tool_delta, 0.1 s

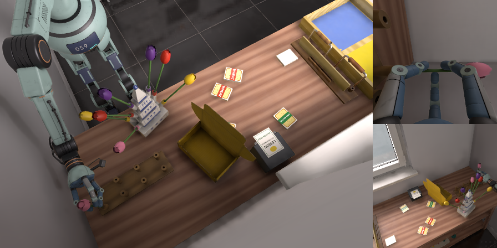R -346 874 39, 55 0 -83, -42 -86 -28, 23, tips 0 -22 146, 19 11 147, -12 7 146. Base. Camera 1007, -3 93 36, 100 3 0

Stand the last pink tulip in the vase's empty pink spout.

R500500500500500500497t500500500i500500500m504498499
